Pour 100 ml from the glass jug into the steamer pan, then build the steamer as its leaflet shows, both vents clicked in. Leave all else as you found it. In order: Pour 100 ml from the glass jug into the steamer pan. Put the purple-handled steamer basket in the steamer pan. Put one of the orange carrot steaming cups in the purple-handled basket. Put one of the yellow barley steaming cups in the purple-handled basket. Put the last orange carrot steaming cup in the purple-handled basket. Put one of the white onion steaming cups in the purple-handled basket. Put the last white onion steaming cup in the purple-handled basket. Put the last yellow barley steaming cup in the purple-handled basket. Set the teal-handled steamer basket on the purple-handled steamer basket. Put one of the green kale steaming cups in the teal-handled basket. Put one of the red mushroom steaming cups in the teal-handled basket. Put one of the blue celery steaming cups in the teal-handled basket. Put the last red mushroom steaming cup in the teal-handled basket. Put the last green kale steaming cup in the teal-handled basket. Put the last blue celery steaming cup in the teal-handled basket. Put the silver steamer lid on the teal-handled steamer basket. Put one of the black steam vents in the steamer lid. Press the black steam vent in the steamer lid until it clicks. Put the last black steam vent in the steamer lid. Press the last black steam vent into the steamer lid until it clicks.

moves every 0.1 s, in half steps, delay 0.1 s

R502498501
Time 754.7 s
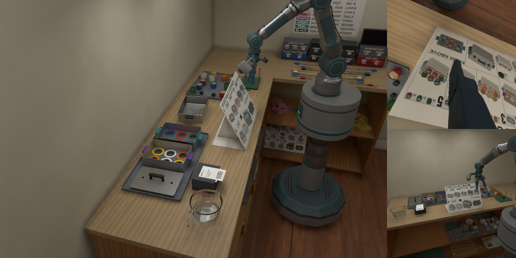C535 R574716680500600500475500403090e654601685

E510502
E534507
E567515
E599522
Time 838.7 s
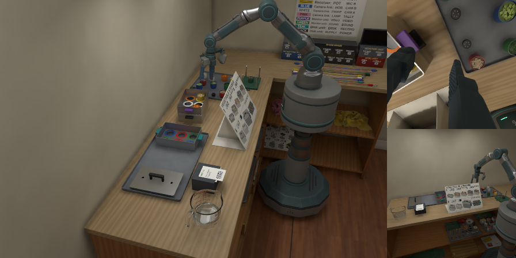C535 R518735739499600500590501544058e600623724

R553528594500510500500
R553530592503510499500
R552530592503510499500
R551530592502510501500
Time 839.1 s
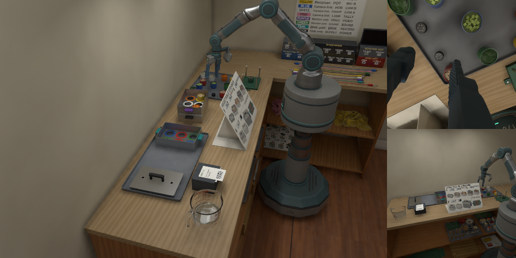C535 R529742759500600500593501537058e603623734

R550532592500510500500
R549532592501510498500
R551532592503510499500
R551530590502510501500
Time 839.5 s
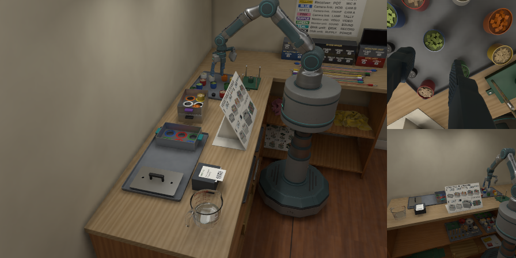C535 R540749779500600499595500530058e606625745

R552530591502510501500
R550530589502510501500
R540526575502508501500
R532518555502506499500
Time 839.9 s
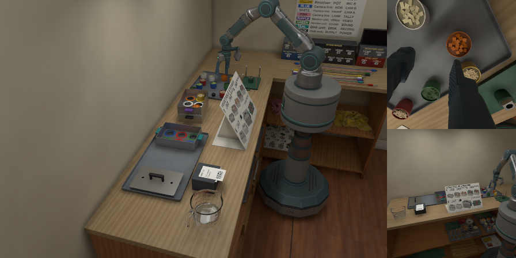C535 R550756799499600500597501523058e609629757

R518508529502504498500
hold
hold
hold
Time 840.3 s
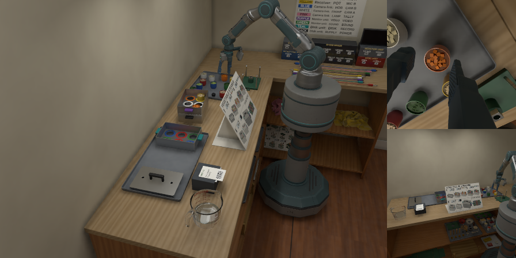C535 R555759807500600500598500520058e610631761

hold
hold
R501498496
R499498494
hold
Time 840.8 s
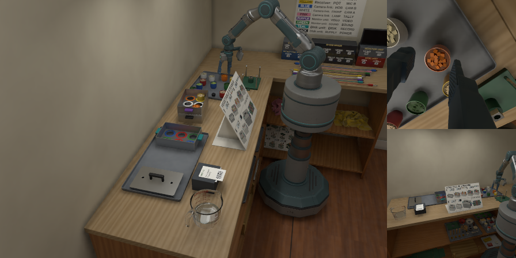C535 R554759807500600500598500520058e610631761

hold
hold
R504504499
R506514499
R504530499
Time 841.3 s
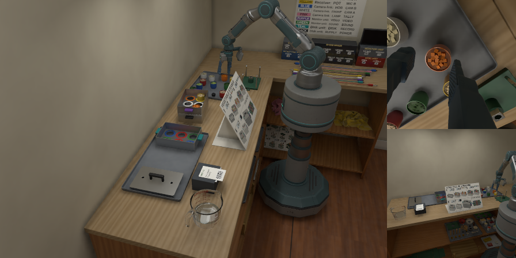C535 R554760806500600500598500520058e609632761

R502542498
R501536496
R499522496
R501508496
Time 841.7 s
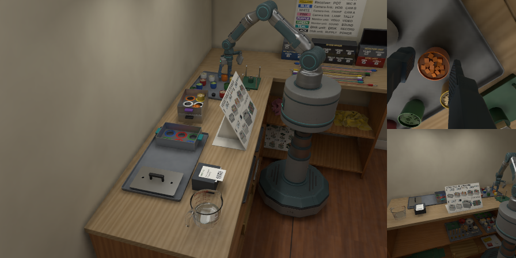C535 R555768807500600500598500520058e607636763

hold
hold
R500496498500500500483
hold
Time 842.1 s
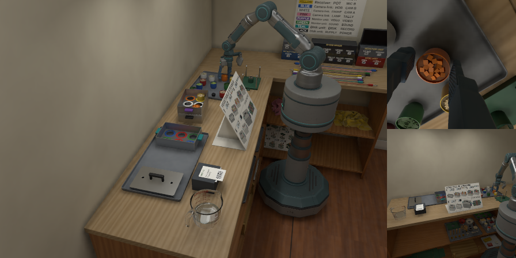C535 R555769806500600500598500520058e607637763

hold
hold
hold
R502498498500500500493
R502498498500500500504
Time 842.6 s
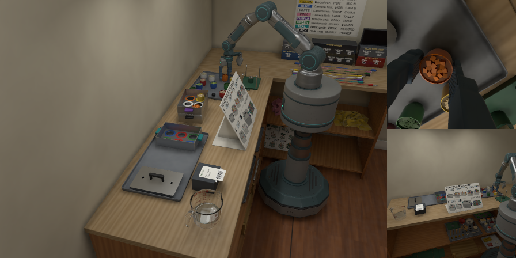C535 R555769806500600500598500520046e606637763

hold
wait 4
R500480498
R500462498
R501446496
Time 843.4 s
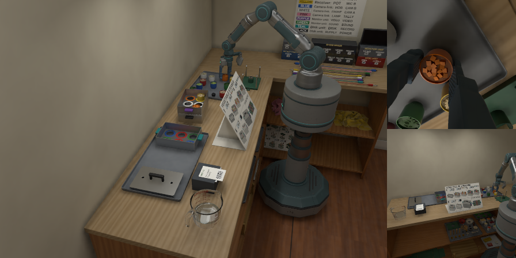C535 R555768807500600500598500520046e607636763

R498440491
R480440469500494500500
R460444445500488500500
R443458424500486500500
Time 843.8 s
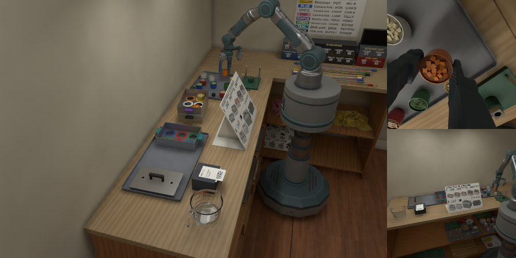C535 R553756804500600500598500521046e610630759

R437470416500484500500
R435476413498482499500
R435476412497482501500
R436478411499482502500
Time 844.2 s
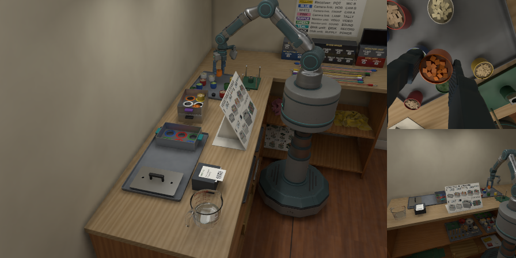C535 R540749787500600500594499533046e605628749

R436478412499484502500
R436478411500484500500
R435476412499482502500
R437478412499482502500
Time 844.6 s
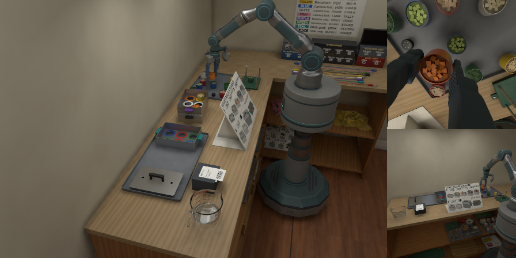C535 R525745769500600501590499545046e599629739

R438478413499482502500
R436480413499482502500
R435482413499484502500
R436486414497484501500
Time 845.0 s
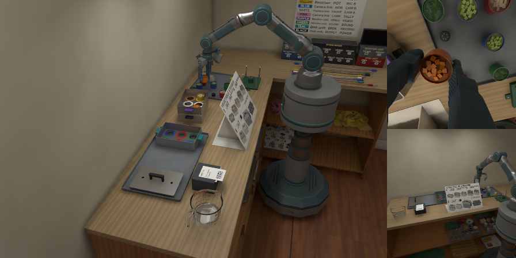C535 R511741750500600501583500556046e593632729

R435488413499482502500
R436490414499482502500
R438494416499484502500
R445496426499486501500
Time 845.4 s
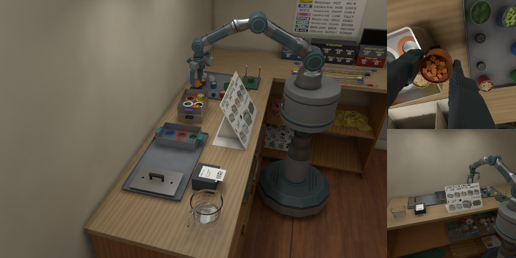C535 R496739731500600500575500567046e585642720

R459498441499488501500
R479496467
R495496491499498501500
R503496503
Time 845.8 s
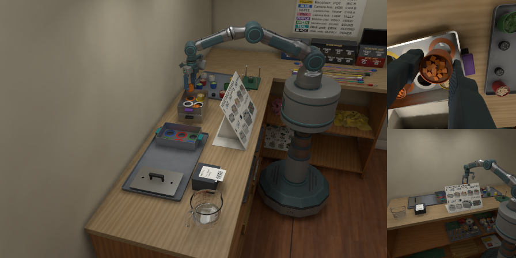C535 R487739718500600500569500573046e579652714

hold
R504502502
R504522502
R504546502
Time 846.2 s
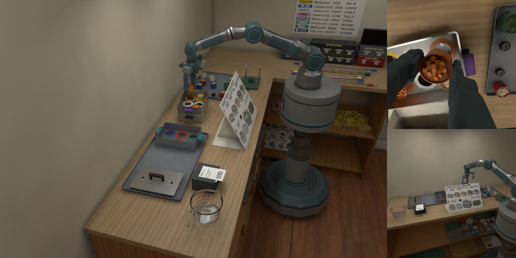C535 R487739718500600500569500573046e579652714

R504558502
R504556502501500501500
R504540502
R504526502
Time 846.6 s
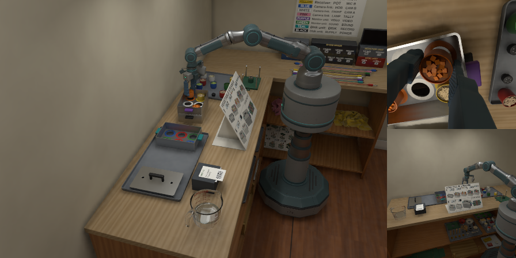C535 R487751719500600500569500573046e578656714

R504516502
R504510502
hold
R503500500
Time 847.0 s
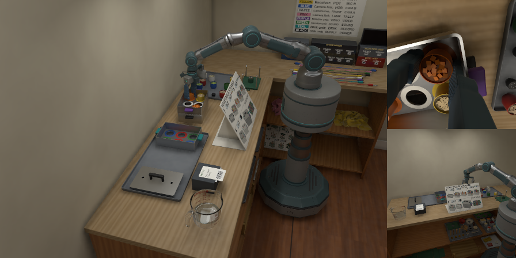C535 R487755719500600500569500573046e577658714

hold
hold
R503496500
hold
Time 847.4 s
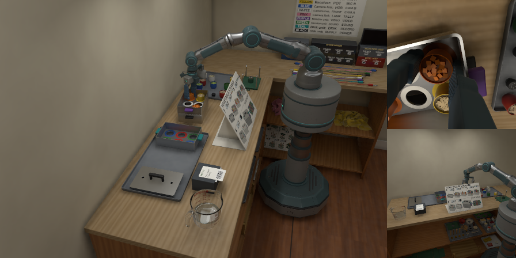C535 R487755719500600500569500573046e577658714

hold
hold
R504498502500500500510
R503498503500500500509
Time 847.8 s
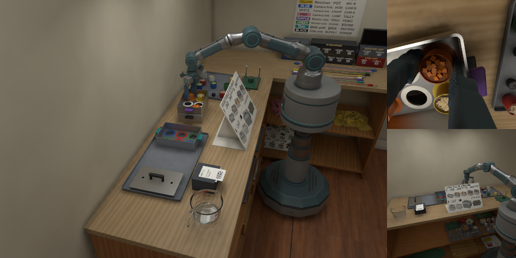C535 R487755718500600500569500573046e577658714

hold
hold
hold
R504494502
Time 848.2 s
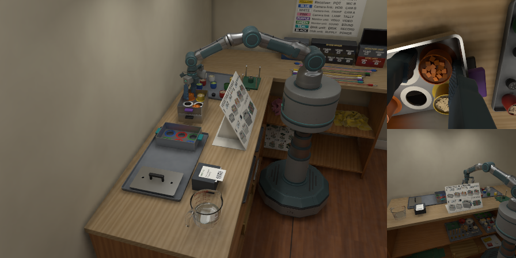C535 R487756719500600500569500573055e577658714

R506490503
R506466503
R504432502
R507420516500506500500
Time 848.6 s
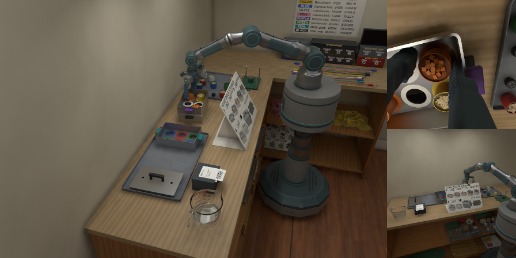C535 R487753719500600500569500573055e577657714

R514436539500516500503
R521464568499524499500
R529484589499532499500
R532500600500536500500
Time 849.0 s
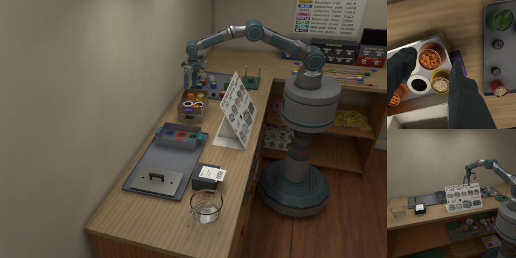C535 R489740727500600500576500565058e581649718

R534506601500536500500
R532512600500534500500
R531516600500534500500
R532518600502536501500
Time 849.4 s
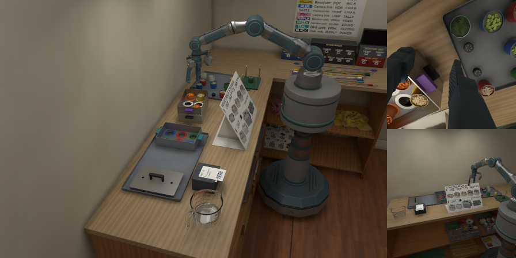C535 R496742748500600499590500543058e584646729

R532522597503536499500
R532524597503536499500
R531524599500536500500
R531524597500534500500
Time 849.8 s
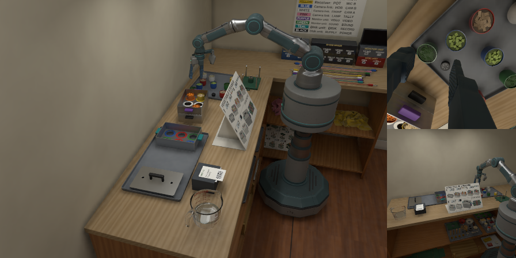C535 R502747769500600500598500517058e586648740

R532522596502534500500
R531524596502536500500
R532524597502536500500
R531524598502534500500
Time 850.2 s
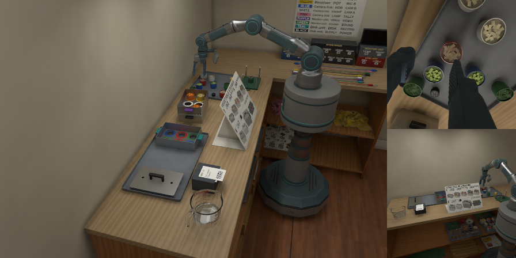C535 R508752790500600500600500491058e588653751

R531522596500534500500
R526520582500532502500
R521516565502524501500
R513508536502514499500
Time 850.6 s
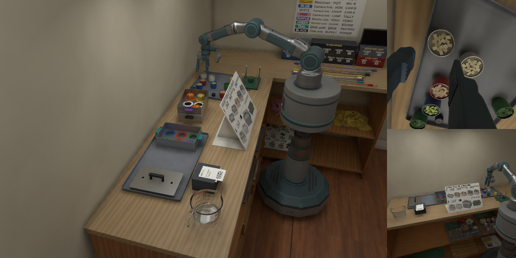C535 R514758811500600499594500466058e590662762

R507500512
hold
hold
hold
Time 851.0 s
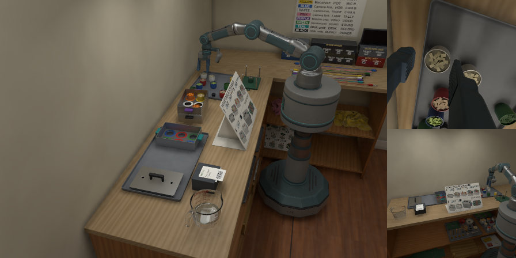C535 R516759816500600500592499460058e591665765

hold
hold
R502498495
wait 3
R504502494501502502500
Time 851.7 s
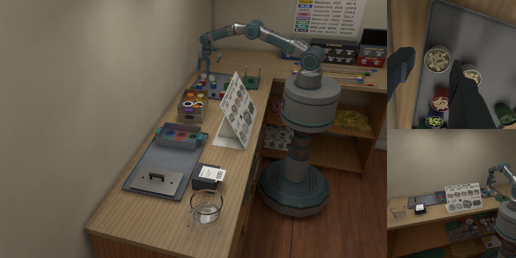C535 R516759816500600500592500460058e591665765

R505512491
R504528494
R503542497
R501538497
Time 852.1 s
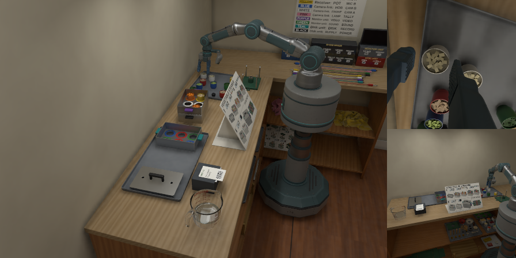C535 R516763815500600500591500459058e590665765

R499522498
R499506498
hold
R503496497
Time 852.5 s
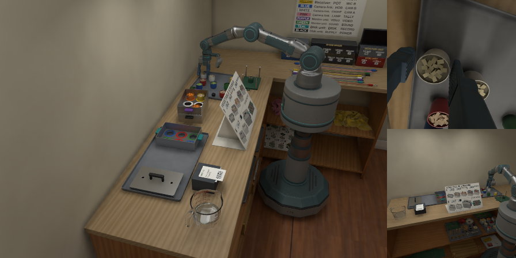C535 R516769815500600500591500459058e590669765

R503498497500500500483
hold
hold
hold
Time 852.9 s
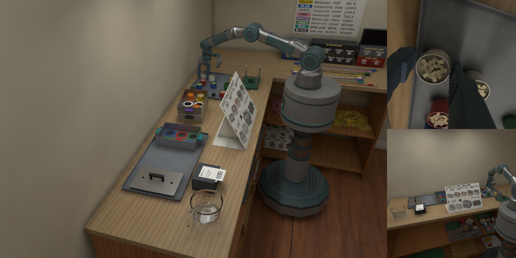C535 R516769815500600500591500459057e589670766

R503496497
hold
R503496497500500500492
hold
